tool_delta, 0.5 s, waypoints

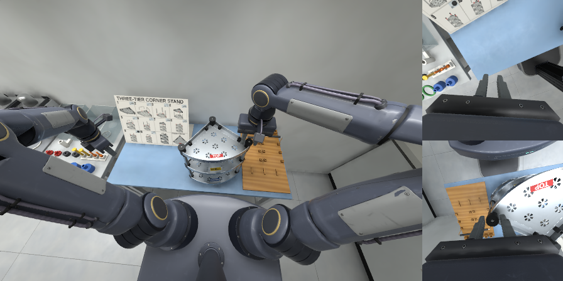R 145 447 291, 0 100 0, -99 0 15, 35. L -446 553 304, 0 100 0, 82 0 -57, 20. Base. Camera 784, 0 83 55, 100 0 0

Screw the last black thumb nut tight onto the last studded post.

R500500500500500489490 L500500500500500500500 B500500500
